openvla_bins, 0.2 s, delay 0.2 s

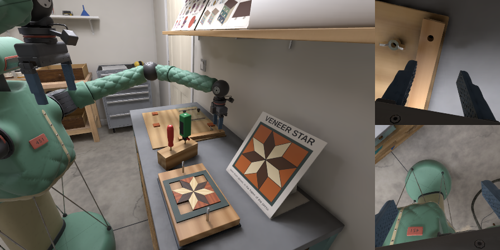R -345 -87 483, 0 89 45, -2 45 -89, 110. L 170 -2 1029, 0 89 45, 30 43 -85, 53. Camera 553, 0 -89 -45

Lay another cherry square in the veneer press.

128 128 128 128 128 128 255 124 114 162 128 130 128 124
